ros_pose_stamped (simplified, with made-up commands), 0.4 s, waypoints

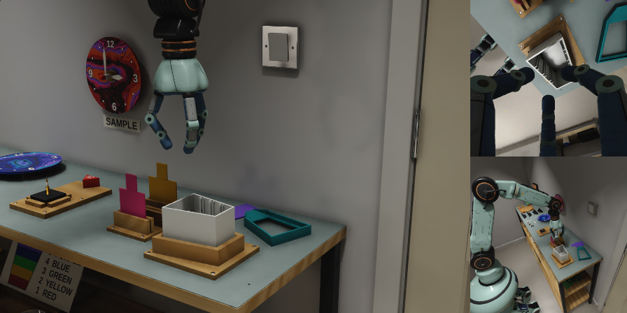R 450 -88 206, 0 -2 -100, 31 -95 2, 39, tips 0 -28 146, 24 12 147, -24 13 147. Base. Camera -447 -603 472, 87 40 -27, 42 -91 -1
pose: {position: {x: 0.4499, y: -0.0883, z: 0.2064}, orientation: {x: 0.988, y: 0.155, z: -0.002, w: 0.009}}
gripper: {position: 0.0385}
thumb: {thumb_x: 0.0000, thumb_y: -0.0279, thumb_z: 0.1462}
index: {index_x: 0.0243, index_y: 0.0116, index_z: 0.1470}
middle: {middle_x: -0.0235, middle_y: 0.0131, middle_z: 0.1468}
base: {forward: 0.0000, left: 0.0000, turn_left: 0.000}

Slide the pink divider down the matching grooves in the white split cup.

pose: {position: {x: 0.4661, y: -0.0138, z: 0.1778}, orientation: {x: 0.865, y: 0.502, z: 0.000, w: 0.001}}
gripper: {position: 0.0384}
thumb: {thumb_x: 0.0000, thumb_y: -0.0280, thumb_z: 0.1465}
index: {index_x: 0.0248, index_y: 0.0132, index_z: 0.1469}
middle: {middle_x: -0.0234, middle_y: 0.0136, middle_z: 0.1469}
base: {forward: -0.0003, left: 0.0001, turn_left: 0.000}
